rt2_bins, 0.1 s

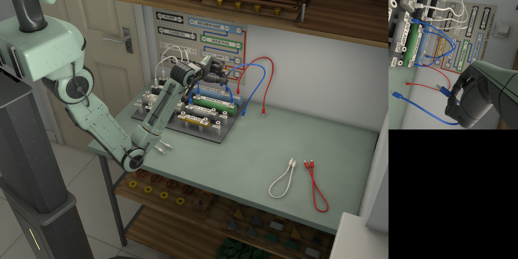R 704 -82 313, 70 -54 -47, 61 79 0, 0, tips 25 45 130, 26 63 131, 8 54 76, -13 52 67. Base. Camera -414 -946 1249, 55 52 -65, 66 -75 -4

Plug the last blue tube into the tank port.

0 129 128 127 126 128 120 255 128 128 128 128 128 128 128 128 128 128 128 128 128 128 128
